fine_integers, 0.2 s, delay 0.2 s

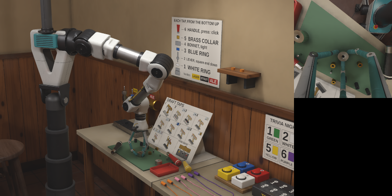R 246 -379 23, -1 0 -100, 46 89 0, 33, tips 0 -22 200, 20 12 199, -20 12 199. Base. Camera -1595 -1310 882, 87 42 -25, 43 -90 0
24633,-37923,2259,-7453,-30462,-25,3281,0,-2189,19952,1971,1164,19921,-2047,1180,19947,0,0,0

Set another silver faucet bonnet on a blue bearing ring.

27066,-36436,7406,-5919,-30831,65,1769,0,-1589,19752,1237,701,19669,-1281,709,19755,-3,12,0
